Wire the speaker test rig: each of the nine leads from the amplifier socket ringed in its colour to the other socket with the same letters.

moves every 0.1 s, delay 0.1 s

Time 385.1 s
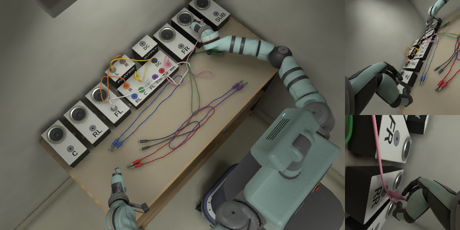C571 R532832482534557575409500541010t515524590i515555591m505537562e608797416 L453800295492596525529526408013t514478590i514443591m505463562e504752204

hold
Ri500499500
Rt500504500i500495500
hold
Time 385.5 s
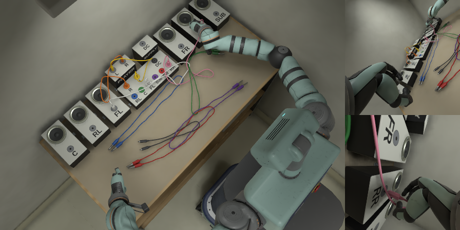C571 R532832482534557575409500541008t515525590i515555591m505537562e608797416 L453800295492597525529526408013t514478590i514443591m505463562e504752204

Ri501495500
Rt500502500i501495500
Ri501495500
Rt500497500i500499500
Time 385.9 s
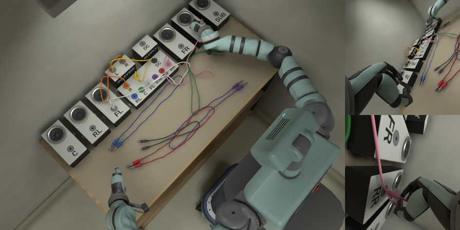C571 R532831482534557575409500541002t515528590i515549592m505537562e608797416 L453800295492597525529526408013t514478590i514443591m505463562e504752204

Rt500501499i500497498
Rt501505497i501493496m500500497
Rt501510495i502489494
Rt501509495
R502499499t501507497m500500497
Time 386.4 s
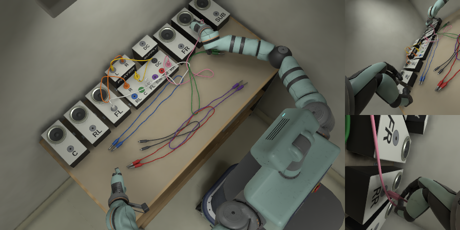C571 R532832482534557575409500541000t515531589i516546591m505537560e608797416 L453800295492597525529526408013t514478590i514443591m505463562e504752204

Rt501508496i502491495
Ri502490495m500500497
Rt501508496m500500497
Rt501509496
hold
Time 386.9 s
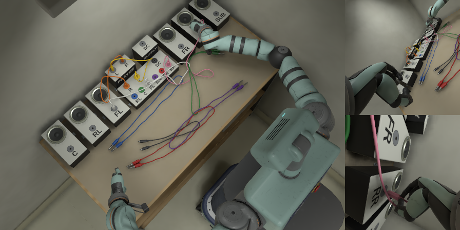C571 R532831482534557575409500541000t515531589i516545591m505537556e608797416 L453800295492597525529526408013t514478590i514443591m505463562e504752204

Rt501510495i502488493m500500498
R502501500t502517490i504482488m500501498
R502503501t503521486i505479483
R502507501
R502510501t503522485i505478482
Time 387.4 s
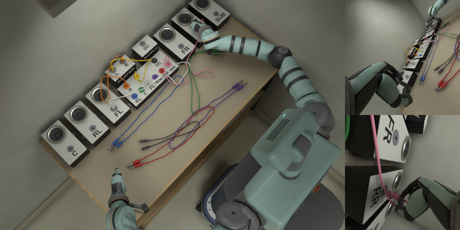C571 R532831482534557575409500541000t515532590i516546592m505538553e608797416 L453800295492596525529526408013t514478590i514443591m505463562e504752204

R502512501
R502515501
R502515502499500499500
R502510501
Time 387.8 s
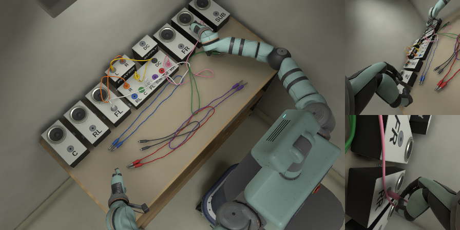C571 R532834482534557575409500541000t515532590i515546592m505538553e607798416 L453800295492596525529526408013t514478590i514443591m505463562e503752204

R503510501
hold
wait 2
R502507501t503520486i505478482
R502505500500500500500t502511493i503488490m500499502
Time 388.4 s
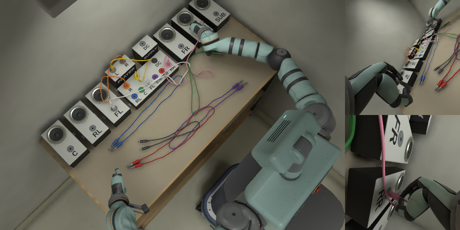C571 R532834482534557575409500541000t515532590i515546592m505538553e607798416 L453800295492596525529526408013t514478590i514443591m505463562e503752204

R502502500t500498499i500503497m500499504
R502499499t500490502i499511499m500499505
Rt500488503i499512500
Rt500487503i499511501
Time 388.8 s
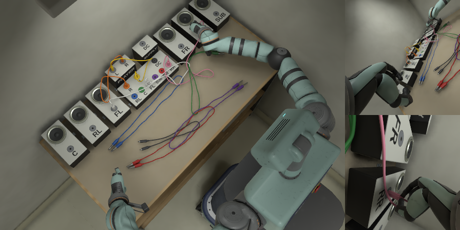C571 R532835482534558575409500541000t514531589i515549590m505537556e608798416 L453800296492597525529526408013t514478590i514443591m505463562e503752204

Rt500495500i500504501m500500505
R502497499t500500499i499500500
Ri500498500
hold
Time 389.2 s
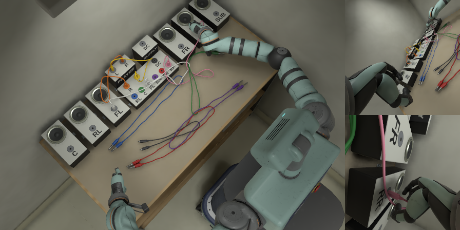C571 R532834482534557575409500541014t514520591i514558592m505536561e608798416 L453800295492596525529526408013t514478590i514443591m505463562e504752204

Rt499494500i499506500
R501497499t498488500i499512500
R500495498t498484505i498517506
R499492495t499484510i499518512
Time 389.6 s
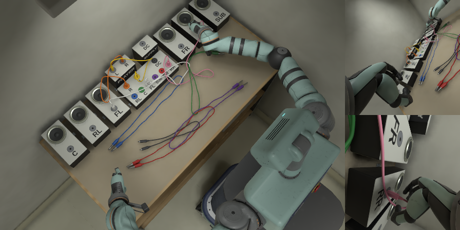C571 R532834482534557575409500541024t513514591i513565592m505536563e608798416 L453800295492596525529526408013t514478590i514443591m505463562e504752204

R497490490t500486512i499513512
R495488485
R492488478498501501500e494496499
R489489472495503503500i501499500e490497498
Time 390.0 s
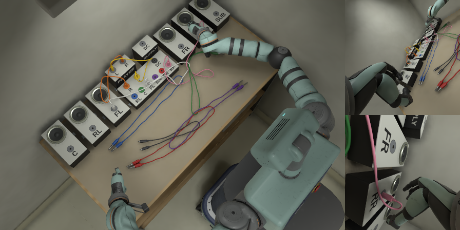C571 R530830477534558574409500541048t513498603i512581605m505536563e608797416 L453800295492596525529526408013t514478590i514443591m505463562e504752204

R487490466492505504500e487501496
R486493461488507506500e484504494
R485493458487508507500e482504493
R485493457486508508500
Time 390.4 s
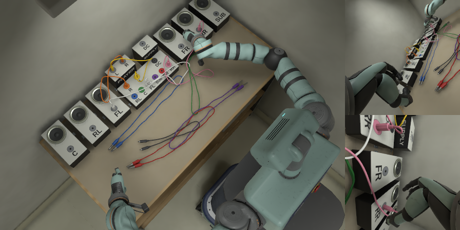C571 R524827461534570562413499549048t513498604i513580604m505536563e604797415 L453800295492597525529526408013t514478590i514443591m505463562e504752204

R486494457486509509500
R486493457487509509500
R485494457487508509500
R486495457487508510500
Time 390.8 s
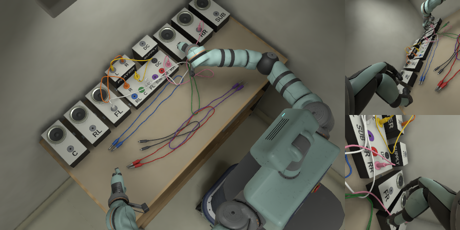C571 R516825441531585542420499560048t513498604i513580604m505536563e596800411 L453800295492597525529526408013t514478590i514443591m505463562e504752204

R486498457487508510500
R486502457488508510500e485507488
R486506457489508511500
R487508457489509511500
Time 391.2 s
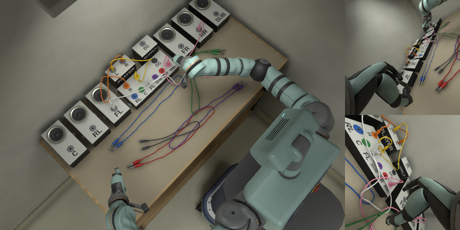C571 R509825421520595522428499569048t513498604i513580604m505536563e589803406 L453800295492596525529526408013t514478590i514443591m505463562e504752204

R487509457488509512500
R487510457489508512500
R487510456490508512500
R487510456490508513500
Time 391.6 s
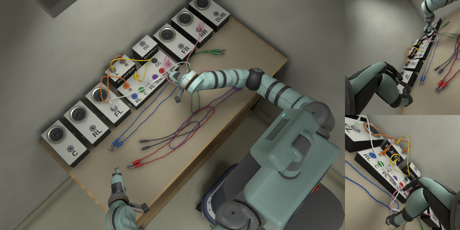C571 R502831401504600504438500578048t513498604i513580604m505536563e584810399 L453800295492597525529526408013t514478590i514443591m505463562e504752204

R487510457490508514500
R487510457491508514500
R487510457492508513500e493514480
R487510457492508513500e493511482
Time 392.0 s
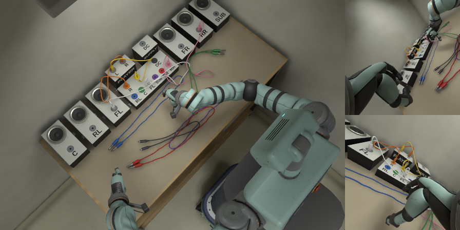C571 R495835381484598490448500586048t513498604i513580604m505536563e581819390 L453800295492597525529526408013t514478590i514443591m505463562e504752204

R488510459493507513500e494505488
R489510460493507513500e494505487
R489509461493507513500e494509481
R489510461494507513500e494512477
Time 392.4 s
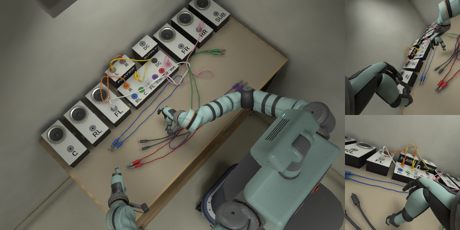C571 R488840362463591483459500591048t513498604i513580604m505536563e578822383 L453800295492597525529526408013t514478590i514443591m505463562e504752204

R489510462495507513500e494511476
R490509463495506513500e495511474
R492507469496505511500e496510475
R495505479498504508500
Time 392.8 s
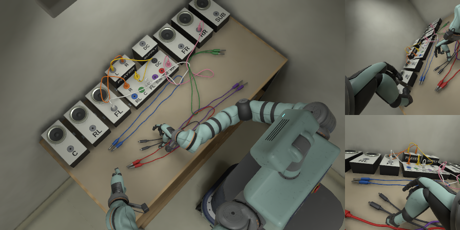C571 R483845346445581481468500595048t513498604i513580604m505536563e576827372 L453800295492596525529526408013t514478590i514443591m505463562e504752204

R498502489499502504500
R500500496
R501498500500500501500
hold
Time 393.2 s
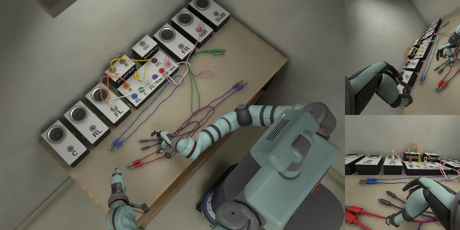C571 R481846341440578481471500596048t513498604i513580604m505536563e575829367 L453800295492597525529526408013t514478590i514443591m505463562e504752204

hold
hold
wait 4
R500499496497500499500e496496500
R497500492493499498500e493492500
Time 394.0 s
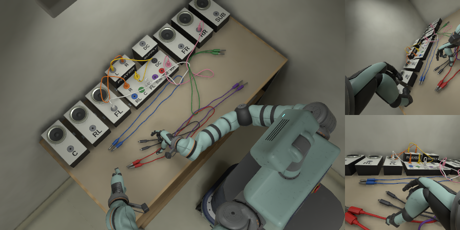C571 R481846341440578481471501596048t513498604i513580604m505536563e575829367 L453800295492596525529526408013t514478590i514443591m505463562e504752204

R494501488490498497500e491489500
R494503486489498496500e489487501
R496505490492499497500e492490502
R499507496e496494503
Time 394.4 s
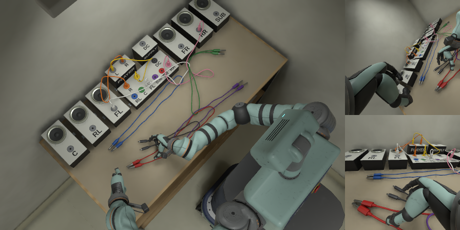C571 R478848336444577469469516594048t513498604i513580604m505536563e572825367 L453800295492597525529526408013t514478590i514443591m505463562e504752204

R500508501499500500500e500499501
R500507505e502503500
R499504510e502501502
R497500514
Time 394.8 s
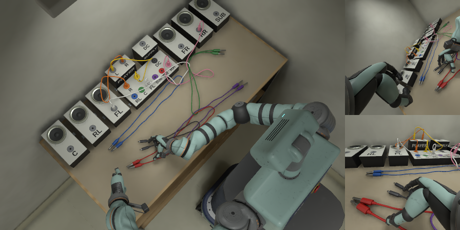C571 R477852337445577467469517594048t513498604i513580604m505536563e571825368 L453800295492597525529526408013t514478590i514443591m505463562e504752204

R497498513
R498499509
R500499505
hold
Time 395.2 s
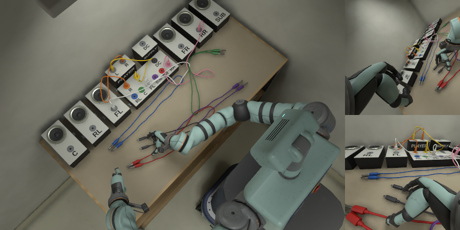C571 R476852341445577468469517594048t513498604i513580604m505536563e572824370 L453800295492597525529526408013t514478590i514443591m505463562e504752204

hold
hold
Rt500500499i500500499
Rt500504496i500494492
